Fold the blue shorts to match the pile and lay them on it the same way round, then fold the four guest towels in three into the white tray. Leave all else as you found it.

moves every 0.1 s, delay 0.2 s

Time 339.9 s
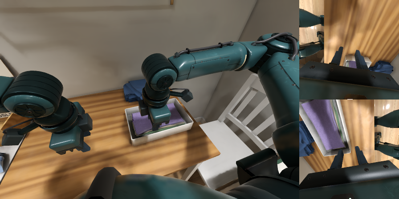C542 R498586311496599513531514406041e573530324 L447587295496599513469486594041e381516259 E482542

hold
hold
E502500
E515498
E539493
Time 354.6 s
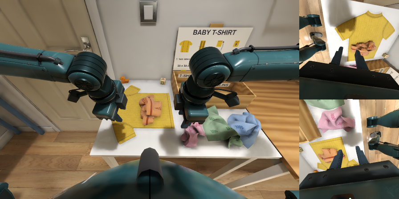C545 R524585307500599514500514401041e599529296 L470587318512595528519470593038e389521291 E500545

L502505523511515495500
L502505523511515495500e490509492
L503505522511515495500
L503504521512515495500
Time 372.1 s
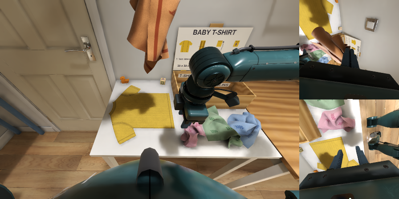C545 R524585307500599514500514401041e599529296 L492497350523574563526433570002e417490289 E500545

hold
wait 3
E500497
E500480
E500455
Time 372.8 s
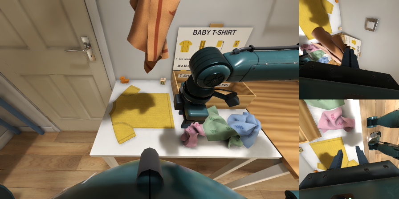C545 R524585307500599514500514401041e599529296 L492497350523575562526433570002e417490289 E500545

E500435
E500435
E500455
hold
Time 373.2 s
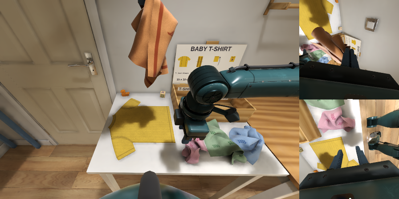C535 R524589306500599514500514401041e599533295 L492501349523575562526433570002e417494288 E500535

hold
hold
hold
hold
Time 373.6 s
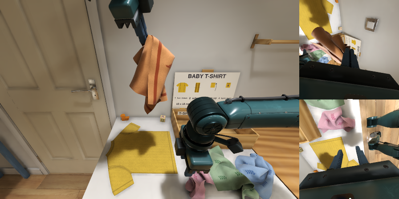C528 R524591305500599514500514401041e599536294 L492504348523575562526433570002e417497287 E500528

hold
B500499500
B498496500
B495492500
B491486500
B488480500
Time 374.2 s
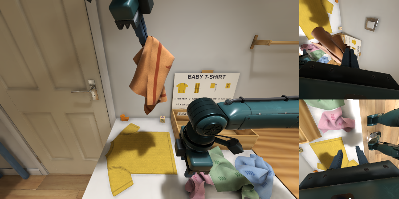C528 R524591305500599514500514401041e599536294 L492504348523575562526433570002e417497287 E500528

B485475500
B482471500
B480467500
B479465500
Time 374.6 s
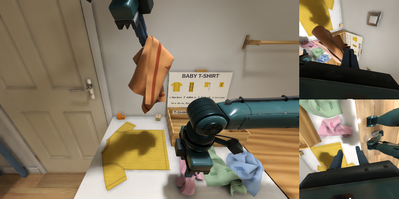C528 R524591305500599514500514401041e599536294 L492504348523575562526433570002e417497287 E500528

B478463500
B477462500
B477463500
B478465500
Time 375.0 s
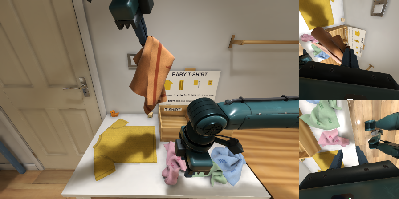C528 R524591305500599514500514401041e599536294 L492504348523575562526433570002e417497287 E500528

B480467500
B482469500
B484472500
B486477500
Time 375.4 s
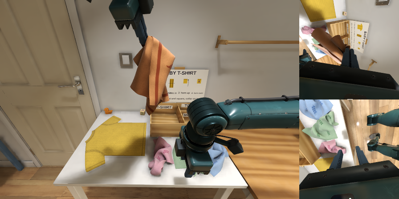C528 R524591305500599514500514401041e599536294 L492504348523575562526433570002e417497287 E500528

B489483500
B493488500
B496494500
B499498500
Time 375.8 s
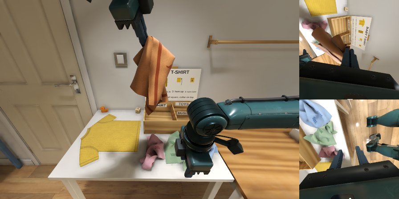C528 R524591305500599514500514401041e599536294 L492504348523574563526433570002e417497288 E500528

B500498500
B500496500
B500493500
B500491500
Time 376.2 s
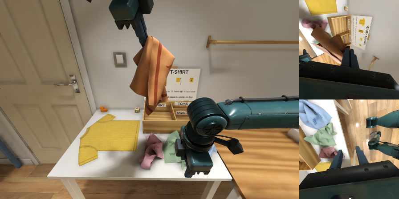C528 R524591305500599514500514401041e599536294 L492504348523575562526433570002e417497287 E500528

B500488500
B500486500
B500484500
B500483500
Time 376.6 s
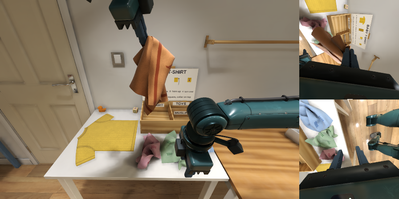C528 R524591305500599514500514401041e599536294 L492504348523575562526433570002e417497287 E500528

B500481500
B500478500
B500476500
B500475500
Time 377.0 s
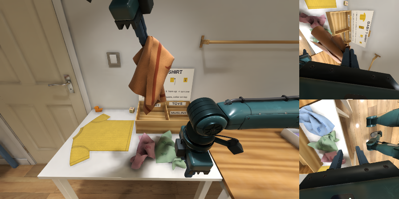C528 R524591305500599514500514401041e599536294 L492504348523575562526433570002e417497287 E500528

B500473500
B500471499
B500470499
B500468500
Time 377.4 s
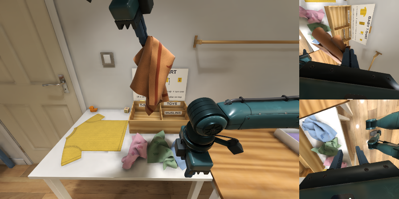C528 R524591305500599514500514401041e599536294 L492504348523575562526433570002e417497287 E500528

B500466500
B500465500
B500464500
B500463500
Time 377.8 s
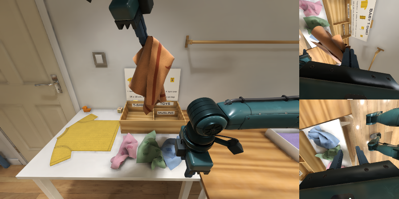C528 R524591305500599514500514401041e599536294 L492504348523575562526433570002e417497287 E500528

B500462499
B500461499
B500460500
B500459500
